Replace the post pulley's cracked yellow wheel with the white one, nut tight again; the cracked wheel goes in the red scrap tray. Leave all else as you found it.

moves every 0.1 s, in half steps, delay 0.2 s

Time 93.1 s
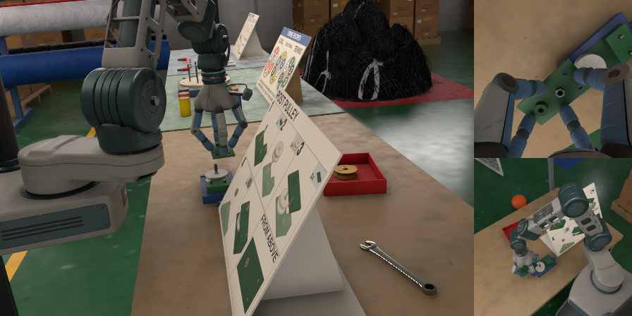C520 R481594539501600500401501484036t500473656i553500657m500527656r447500657e458483485

R492502432498504501500
R496502454
R498500477
hold
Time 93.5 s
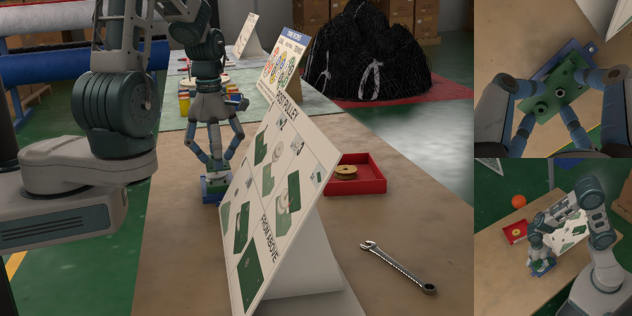C520 R479594522500600500401500487036t500473656i553500657m500527656r447500657e455480474

hold
hold
hold
R503500500
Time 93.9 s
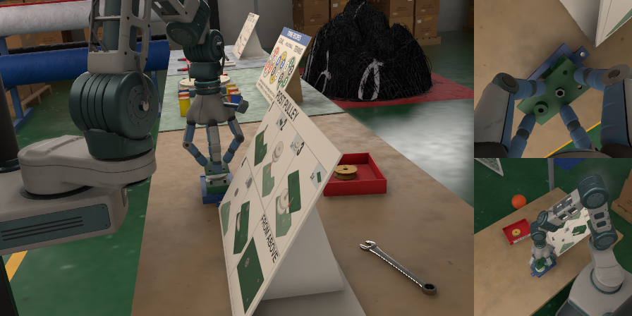C520 R479595520500600500401500487036t500473656i553500657m500527656r447500657e455480474

R503508500
R500516500
R497522500
R499524498
R500524500
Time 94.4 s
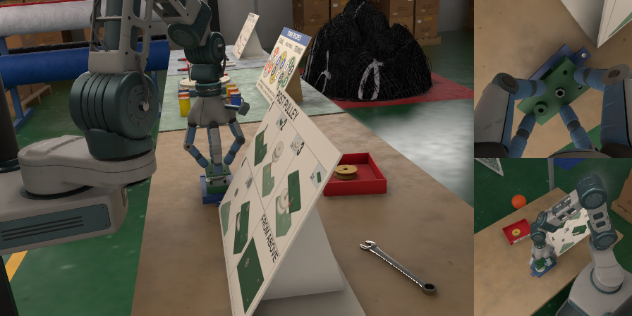C520 R480597520500600500401500487036t500473656i553500657m500527656r447500657e456481476

R500522500
hold
R502504499
hold
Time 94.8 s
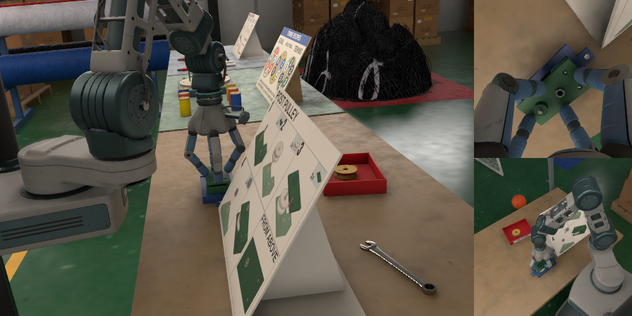C520 R479602520500600500401500487036t500473656i553500657m500527656r447500657e457482478

hold
Rt500510497i489500498m500486494r510500499
Rt500500501i498500501m500496499r502500501
Rt500480506i525500503m500519506r475500503
Rt500455506i552500494m500545506r448500494
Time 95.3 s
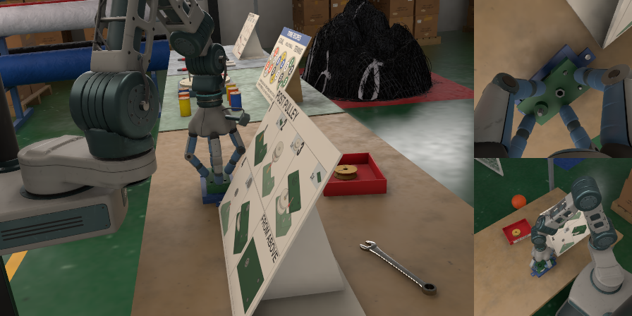C520 R479602520500600500401500487036t500473656i553500657m500527656r447500657e457482478

R500502500500500500500t500441501i565500484m500561502r435500484
Rt500458498i550500480m500547498r450500480
Rt500477495i528500483m500528495r473500485
Rt500489497i512500490m500514496r487500490
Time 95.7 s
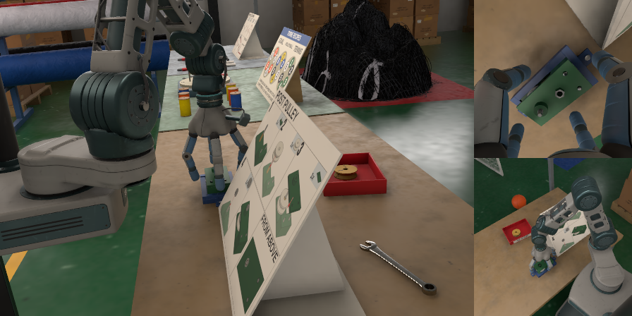C520 R480602520500600500401500487129t500424662i604500652m500572663r396500652e457482478

Ri506500495m500508497
R500498500t500502498m500498498
R500490500t500511499m500490499
R500482500m500489499r499500499
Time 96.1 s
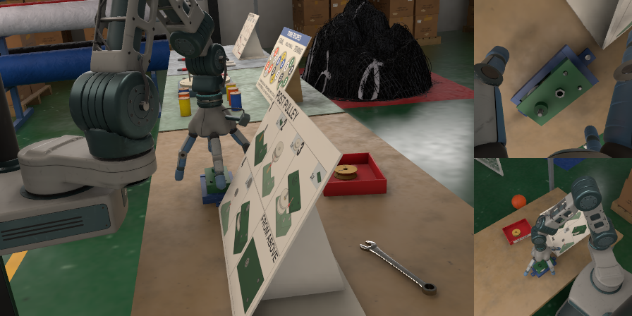C520 R480602520500600500401500487160t500407658i623500639m500592658r377500639e457482478

R499480498500506500500t500511500m500489500
R499484496500512500500t500512500m500489500
R501492492500520500500t500512500m500488500
R502496489500526500500t500512500m500488500
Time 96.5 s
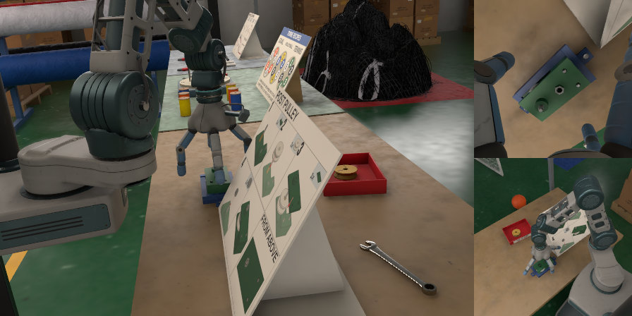C520 R479598520500600500400500490139t500421658i624500638m500580657r376500638e456481476

R502500489500530500500t500512500m500489500
R502500489500528500500t500512500m500488500
R501500492500520500500t500512500m500488500
R501500494500514500500t500512500m500488500
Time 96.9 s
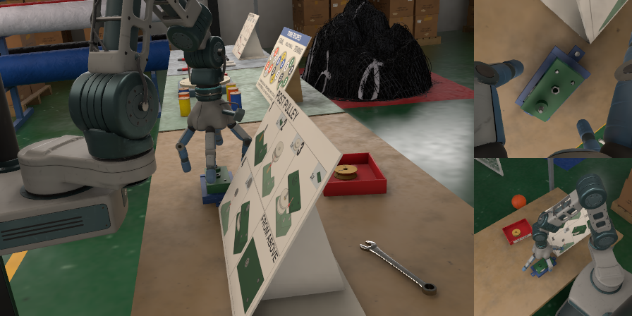C520 R480598518500600500400500509110t500437658i624500638m500566658r376500638e455481474

Rt500512500m500488500
Rt500512492m500488500
Rt500512482m500488491
Rt500513472m500488482
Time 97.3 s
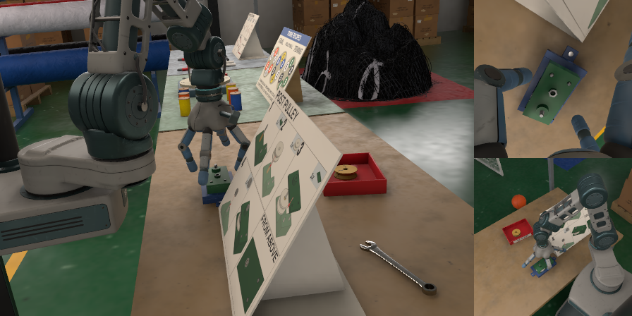C520 R480598517500600500402500518082t500451657i624500638m500552658r376500638e455481473

Rt500512477m500487472
Rt500511486m500488476
Rt500510496m500489485
Rt500505499m500490494
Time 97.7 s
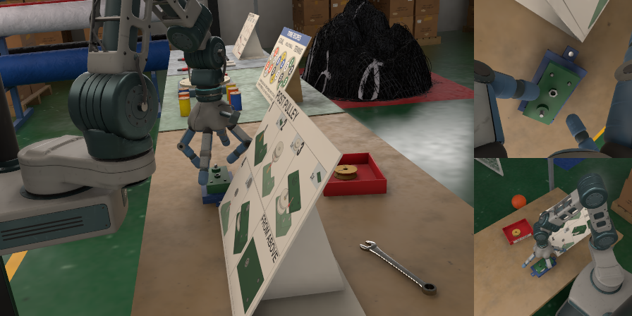C520 R480598517500600500402500518050t500468630i624500638m500536638r376500638e455481473

Rt500505500m500491498
Rt500504500m500494499
Rt500504500m500495500
Rt500502499m500498498r501500500
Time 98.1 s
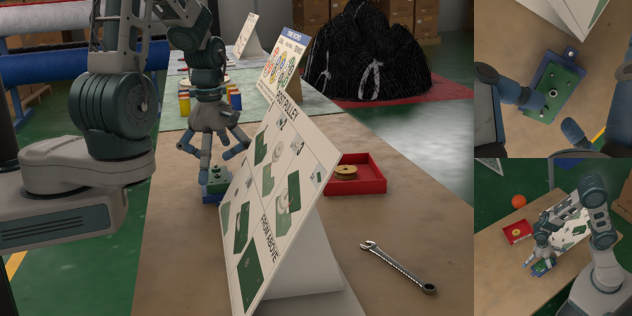C520 R480598517500600500402500518030t500476628i624500638m500525628r376500638e455481473

R500502500t500501500m500498500r500500499
R500514497
R500530497r499500499
R500536497r501500501
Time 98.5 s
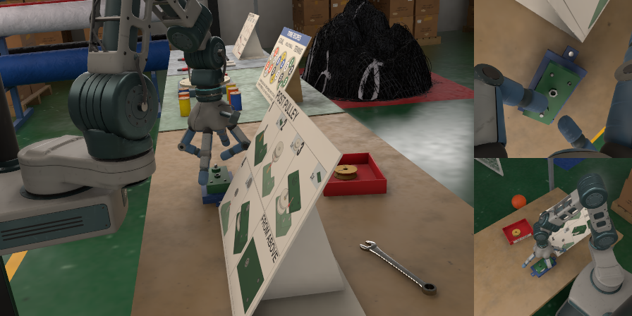C520 R480598517500600500402500518024t500479627i624500638m500522627r377500638e456481474

R500534500r499500500
R500530500r500500501
R500526500
R500514500
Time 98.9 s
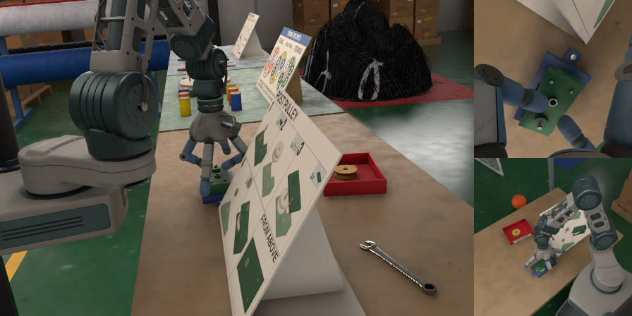C520 R480605517500600500402500518023t500479628i624500638m500521627r376500638e459483479

hold
R499500498
hold
Rt500505500m500495500
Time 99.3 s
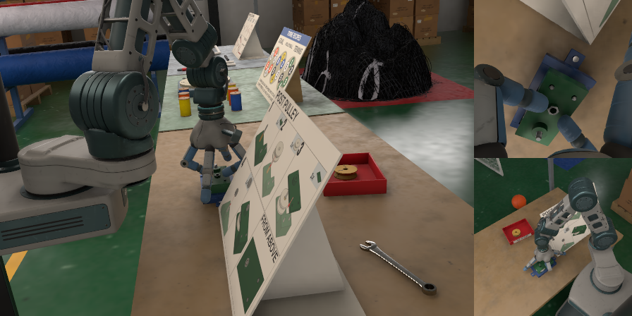C520 R480608517500600500402500518023t500479628i624500638m500521627r376500638e459484480

hold
Rt500505500m500495500
Rt500505500m500495500
Rt500505500m500495500
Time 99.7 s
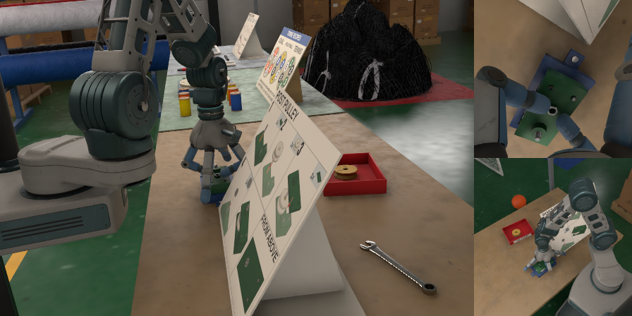C520 R480608517500600500402500518014t500484628i624500638m500517627r376500638e459484480

Rt500505500m500495500
Rt500505500m500495500
Rt500500499m500500499
Rt500501498i499500501m500498497r501500501
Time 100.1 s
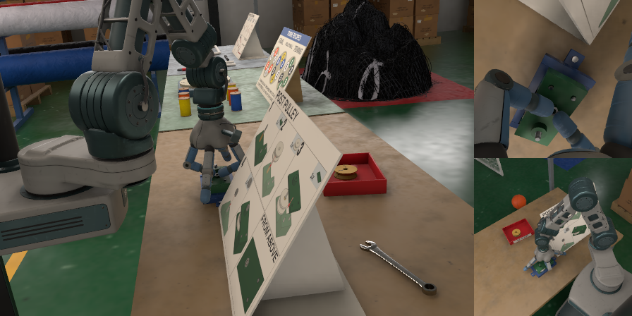C520 R480608517500600500402500518005t500489628i624500638m500513628r376500638e459484480

Rt500501497i496500503m500497496r504500503
R500498500i494500505r506500505
R500484500t500502499i493500506m500496498r507500506
R500470503t500503498i493500505m500496497r507500505
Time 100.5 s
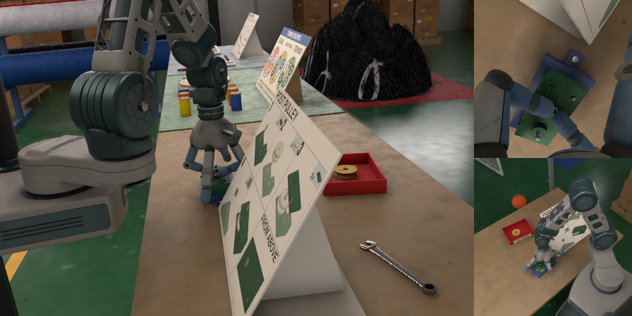C520 R480608517500600500402500518005t500489627i621500641m500513627r380500641e459484480

R498470514500494500500i493500505r507500505
R496480528500488500500i493500505r507500505
R496492538498486501500i493500505r507500505
R495498541498486501500i493500505r507500505
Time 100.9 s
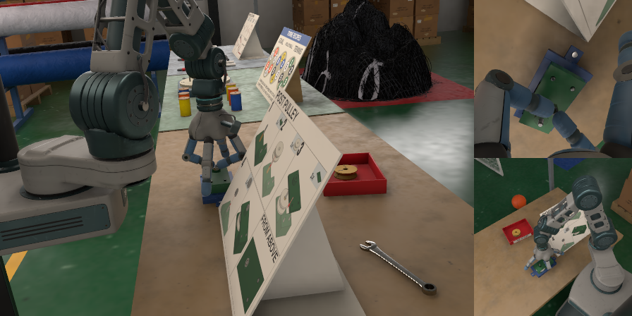C520 R479603519500600500401500513005t500489627i613500647m500512627r387500647e457482478

R497502532500488500500i493500504r507500504
R497502522502490499500i493500504r506500504
R498500511
Ri494500503r505500502
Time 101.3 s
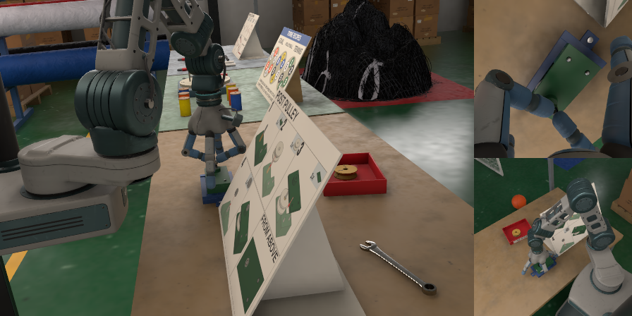C520 R479603526500600500400500505005t500489627i605500652m500512627r395500652e458483483

Rr501500500
R500500500
Ri497500501r503500501
R500502500
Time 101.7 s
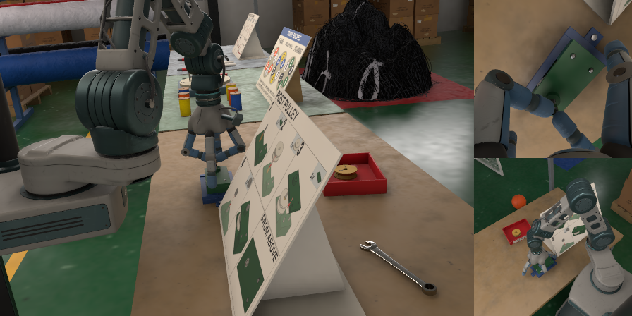C520 R479603527500600500400500504005t500489627i599500655m500512627r398500654e458483484

R500504500
R500506500
R500508500e501506502
R500508500e501506502
R500508500500504500500e501506502
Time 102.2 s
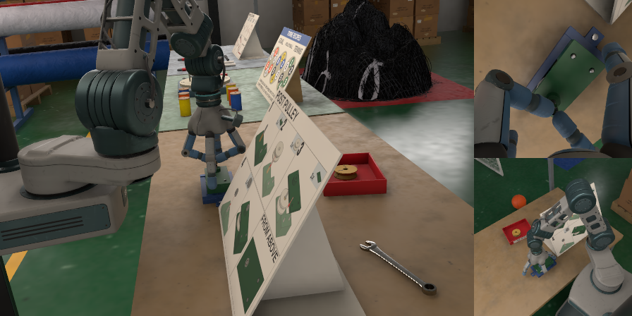C520 R479604527500600500400500504005t500489627i597500656m500512627r401500655e458484484

R500506500500540500500
R500502500500582500500
R500502500500604500500
R500502500501608502500
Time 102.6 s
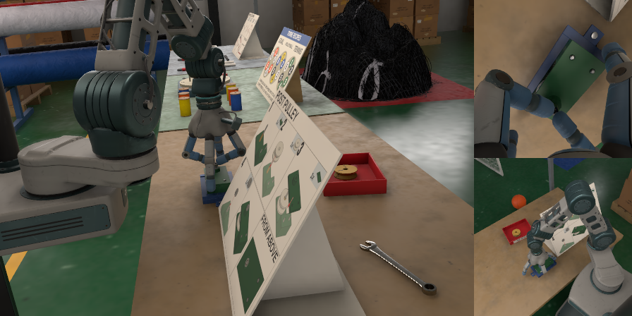C520 R479605527500600500403500523005t500489627i597500656m500513627r402500655e459485484

R500502500501610502500
R500502500500610500500
R500502500498610501500
R500502500500610500500
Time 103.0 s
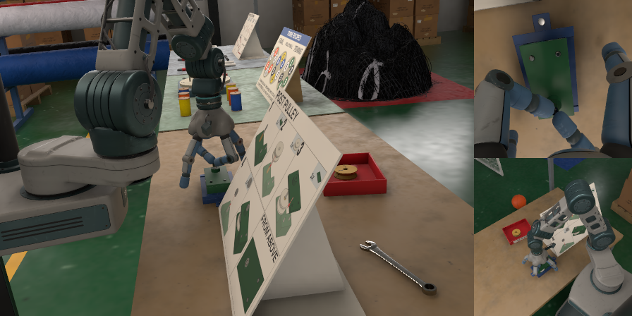C520 R478605527500600500448500585005t500489627i597500656m500513627r402500655e459484485

R502502499500610500500e500504497
R502502499500608500500
R502502499501608502500
R500502500501610502500
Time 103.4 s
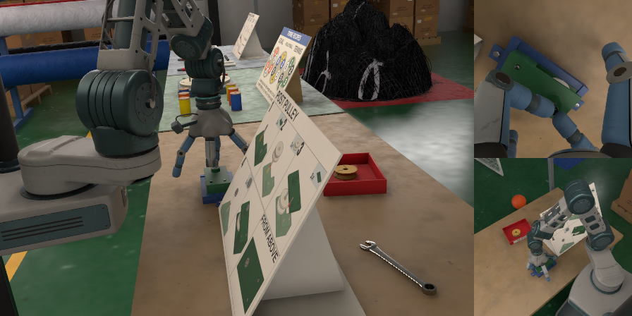C520 R478605527500600500525500597005t500489627i597500656m500513627r402500655e459484485

R500502500500610500500
R502502499500608500500
R502502499500608500500
R502502499500610500500
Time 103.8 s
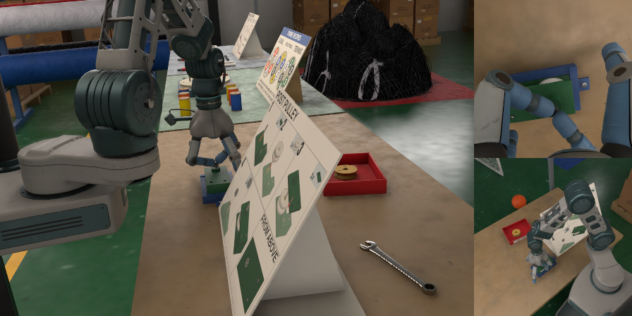C520 R478605527500600500587500550005t500489627i597500656m500513627r402500655e459484485

R502502499500610500500e499504496
R500502497500608500500
R500502497501608502500
R500502497501608502500
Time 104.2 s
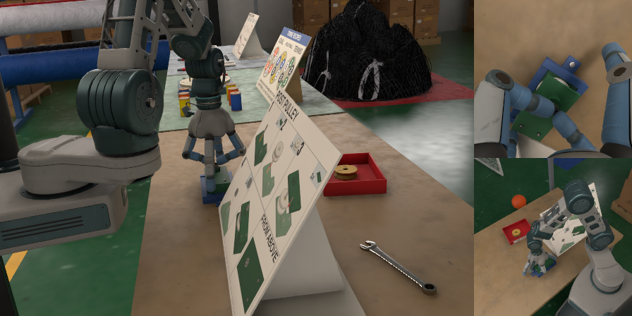C520 R479605527500600500596499473005t500489627i597500656m500513627r402500655e459484485

R500502497500608500500
R499502498500604500500
R499502498500570500500
R499502498500528500500
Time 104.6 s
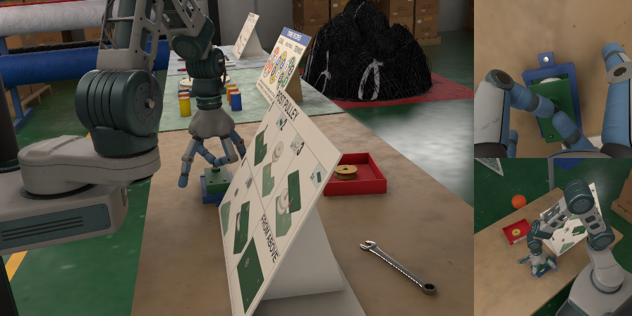C520 R479605527500600500549500413005t500489627i597500656m500513627r402500655e459484485

hold
hold
R500500500500500500500
hold
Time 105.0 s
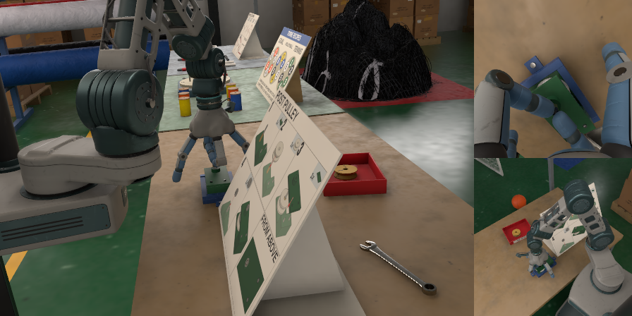C520 R479605527500600500528500404005t500489627i597500656m500513627r402500655e459484485

hold
hold
R500502500500492500500t500502499r501500501
R498502501500486500500t500501499m500498498
R498502504500476500500t500499500m500501500r499500500
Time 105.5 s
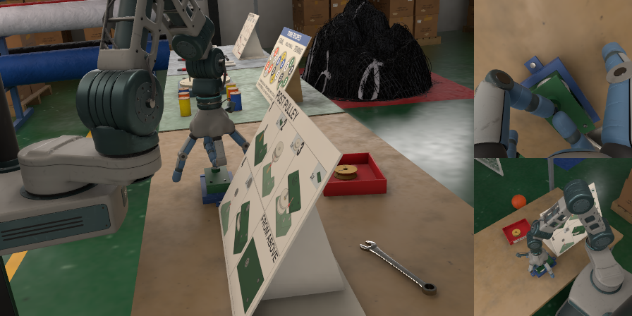C520 R479605527500600500529500404005t500489627i597500656m500513627r402500655e459484485

R498502507500462500500t500497500m500503500r500500499
R498502507500432500500t500495500m500505500
R498502504500404500500t500491500i510500495m500509500r490500495
R500502503500390500500i518500490m500509501r486500492
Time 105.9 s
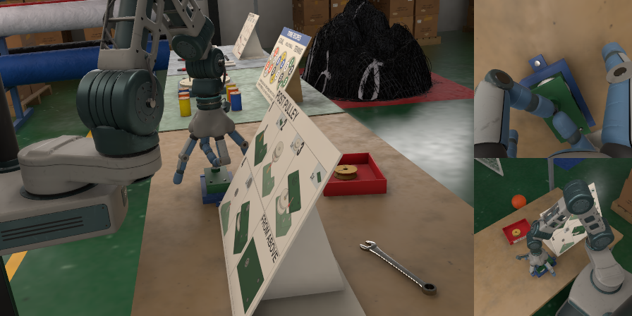C520 R478605528500600500550500413008t500487627i597500656m500515627r402500655e459484486

R500500500500388500500i516500491m500506501r481500488
R502500499500388500500t500498501i514500490m500501501r486500490
R502500499500390500500i512500491r488500491
R500500500500390500500i510500492
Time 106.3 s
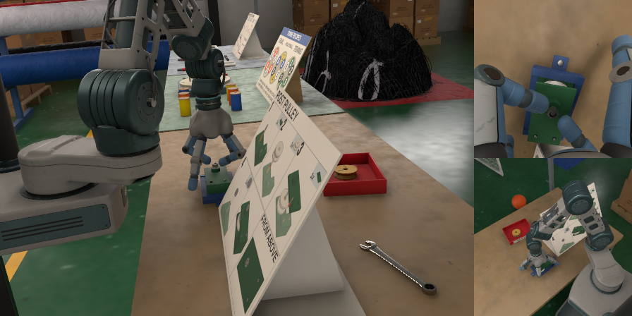C520 R478605528500600500597500475025t500479627i612500648m500523627r387500647e459484486

R500500500500390500500m500499500r494500495
R500500500500388500500
R500500500500388500500i501500499
R500500500499390498500e498508497
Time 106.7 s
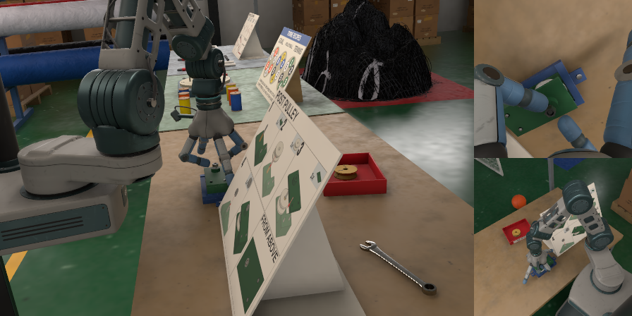C520 R478605528500600500585500553024t500479628i623500639m500522628r378500639e459484486

R500500500499390498500
R499500498500390500500
R500500500500390500500
R501500502500388500500
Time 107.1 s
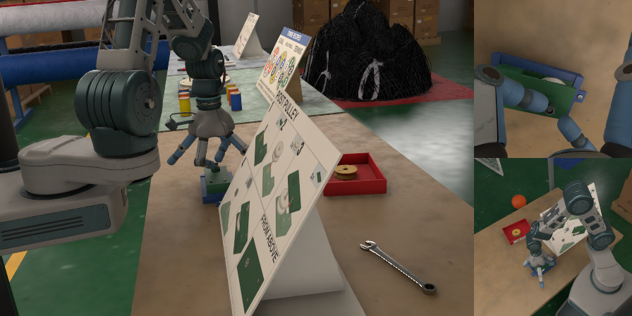C520 R478605528500600500519500598024t500479628i624500638m500522628r376500638e459485486

R500500500500388500500
R500500500500390500500
R500500500500390500500
R500500500500390500500
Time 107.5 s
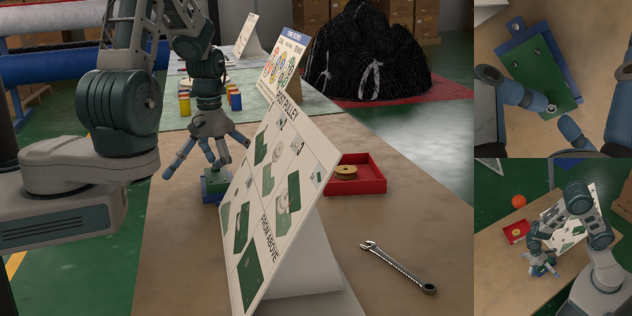C520 R478605528500600500441500581024t500479628i624500638m500521628r376500638e459485486

R500500500500390500500
R500500500502388499500
R500500500502388499500
R499500498499390498500
